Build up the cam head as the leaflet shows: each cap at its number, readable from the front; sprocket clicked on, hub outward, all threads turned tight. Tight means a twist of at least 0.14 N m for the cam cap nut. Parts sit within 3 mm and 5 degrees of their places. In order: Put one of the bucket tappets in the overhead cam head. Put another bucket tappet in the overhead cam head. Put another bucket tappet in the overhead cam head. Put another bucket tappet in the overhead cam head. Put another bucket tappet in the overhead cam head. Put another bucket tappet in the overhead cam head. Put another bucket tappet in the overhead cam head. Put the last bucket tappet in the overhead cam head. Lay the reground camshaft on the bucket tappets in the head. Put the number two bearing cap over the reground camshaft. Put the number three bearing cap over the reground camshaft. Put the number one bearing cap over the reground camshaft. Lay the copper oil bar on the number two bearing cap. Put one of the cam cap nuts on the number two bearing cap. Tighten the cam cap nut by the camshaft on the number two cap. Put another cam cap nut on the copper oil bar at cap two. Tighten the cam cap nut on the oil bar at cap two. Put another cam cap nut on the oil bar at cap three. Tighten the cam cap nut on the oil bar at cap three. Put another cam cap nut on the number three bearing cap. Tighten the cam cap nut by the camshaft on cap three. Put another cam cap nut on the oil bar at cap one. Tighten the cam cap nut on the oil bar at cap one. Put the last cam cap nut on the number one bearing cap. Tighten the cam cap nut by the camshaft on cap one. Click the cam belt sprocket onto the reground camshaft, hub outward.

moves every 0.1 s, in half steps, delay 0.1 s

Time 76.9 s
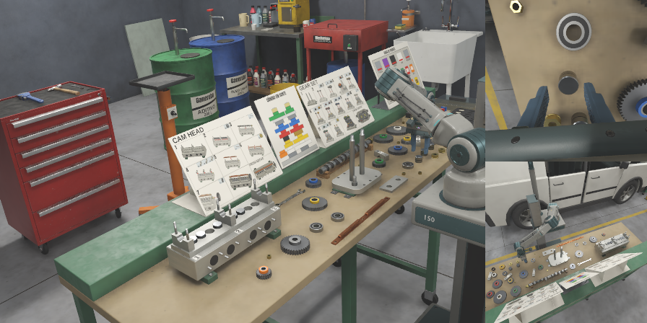C524 R667717733500600500429500570045e618622671

hold
R500514504
R499528508e499526510
R499534506
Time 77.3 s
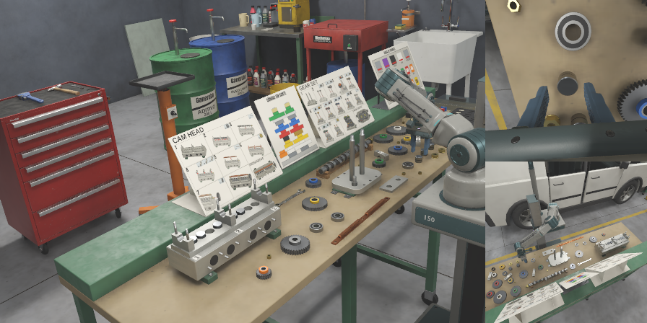C524 R667720734500600500429500570045e618624672

R500526502
R500516500
hold
hold
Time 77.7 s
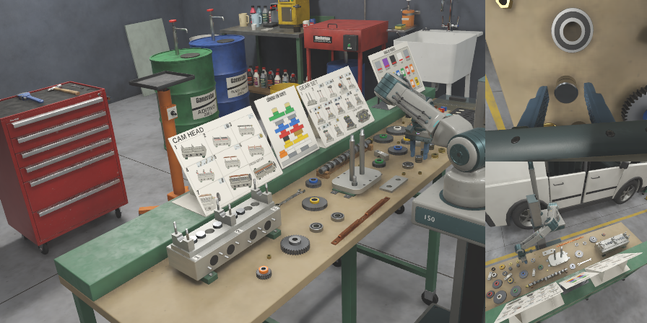C524 R667724735500600500429500570045e618627673

R500498500500500500460
R500498500500500500460
R500500500500500500461
hold
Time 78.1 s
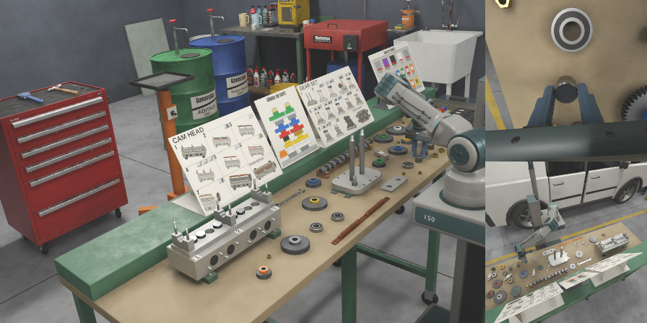C524 R667724735500600500429500570029e618627673

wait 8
R500470500
R496438498
R479410486
R455406471e459438451
